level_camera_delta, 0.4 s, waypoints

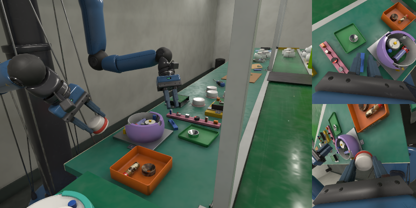R -194 260 539, 47 79 39, -54 61 -58, 49. L 61 289 733, 14 80 -59, -99 4 -17, 22. Base. Camera 383, -1 36 93, 100 2 0

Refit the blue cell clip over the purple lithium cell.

R500500500500500500492 L503562501498492505500 B500500500
